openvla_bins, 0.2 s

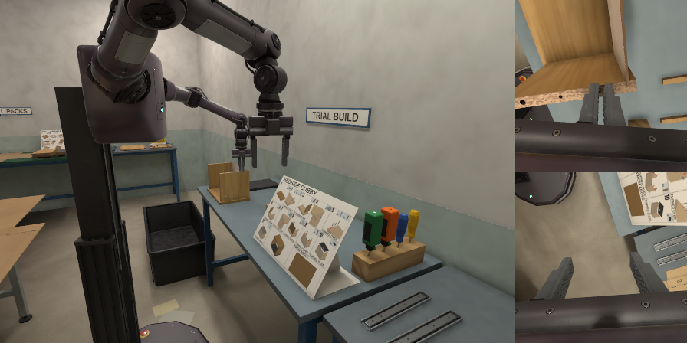R 31 -25 698, 0 97 25, 99 -4 16, 70. L -94 -15 1539, 0 97 24, 99 -4 16, 6. Base. Camera 556, 0 -97 -24

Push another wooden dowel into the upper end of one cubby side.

128 128 128 128 128 128 162 128 127 128 128 128 128 51 128 128 128
